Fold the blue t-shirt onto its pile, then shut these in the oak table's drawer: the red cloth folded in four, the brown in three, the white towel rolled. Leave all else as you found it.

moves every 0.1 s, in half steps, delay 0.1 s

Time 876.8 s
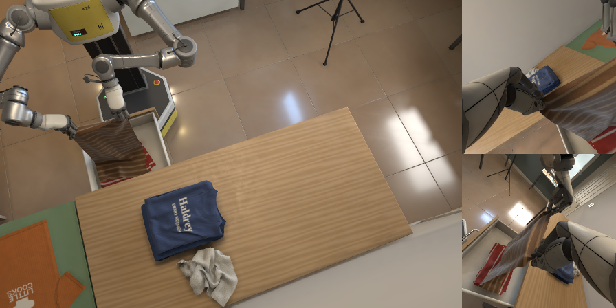C570 R331832392505599487597499525000t517540635i525553635m507555637r488551631e237820427 L384832410505599487468514594000t518453634i526441637m505447636r489449632e453808476

Rt503525490 Lt502479491
Rt503525490 Lt502479491
Rt503525490 Lt502479491
Rt503525490 Lt502479491
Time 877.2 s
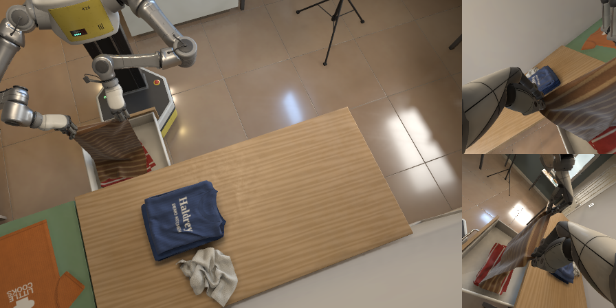C570 R331832392505599487597499525000t517540635i525553635m507555637r488551631e237820427 L384832410505599487468514594000t518453634i526441637m505447636r489449632e453808476

Rt503525490 Lt502479491
Rt503525490 Lt502479491
Rt503525490 Lt502479491
Rt503525490 Lt502479491
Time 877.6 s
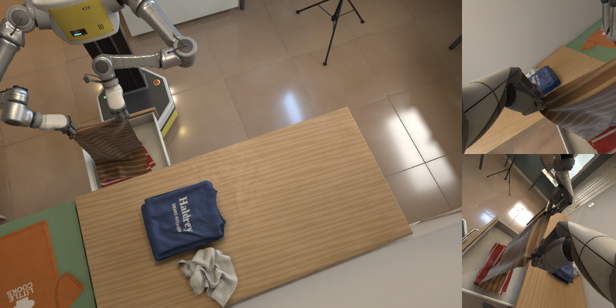C570 R331832392505599487597499525000t517540635i525553635m507555637r488551631e237820427 L384832410505599487468514594000t518453634i526441637m505447636r489449632e453808476

Rt503525490 Lt502479491
Rt503525490 Lt502479491
Rt503525490 Lt502479491
Rt503525490 Lt502479491
Rt503525490 Lt502479491
Rt503525490 Lt502479491
R495504509500502500500t503525490 L499506510t502479491
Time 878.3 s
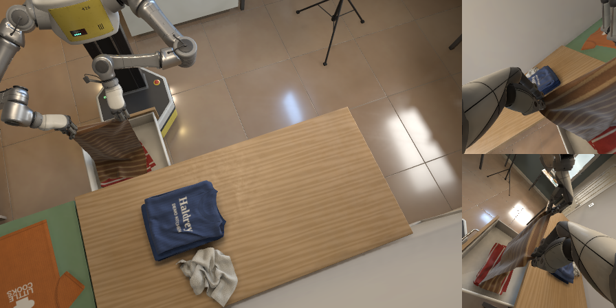C570 R331832392505599487597499525000t517540635i525553635m507555637r488551631e237820427 L384832410505599487468514594000t518453634i526441637m505447636r489449632e453808476

R489514523500504500500t503525490 L496514520500502502500t502479491
R486518531500504500500t503525490 L493520525500504500500t502479491
R488520531500504500500t503525490 L493522525500504500500t502479491
R488522531500504500500t503525490 L491522525500504500500t502479491
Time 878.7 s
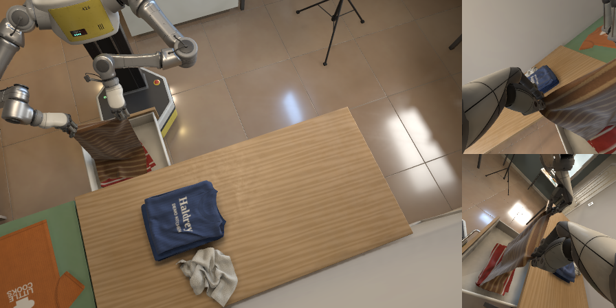C570 R330835396505599486597498523000t517540635i525553635m507555637r488551631e233822429 L383835413505599487470514594000t518453634i526441637m505447636r489449632e453810477

R488522531502504502500t503525490 L493520523502504500500t502479491
R488520531502504502500t503525490 L493522523502504500500t502479491
R488520531500504500500t503525490 L493522525500504500500t502479491
R488520531t503525490 L493520525t502479491
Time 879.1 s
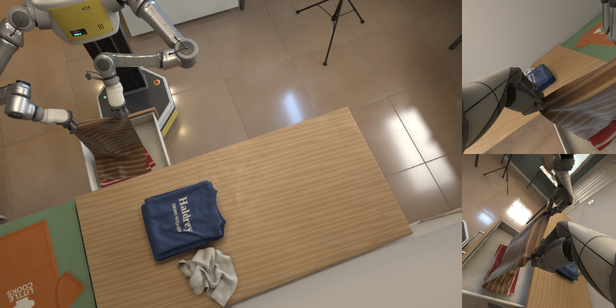C570 R328840402505599487598498520000t517540635i525553635m507555637r488551631e229825433 L381839417505599487473514595000t518453634i526441637m505447636r489449632e454813478

R489520529500502500500t503525490 L493520523500502500500t502479491
R491520525502504500500t503525490 L493522523500502500500t502479491
R491520525t503525490 L495522524502502500500t502479491
R489520525500502500500t503525490 L495520522502502500500t502479491
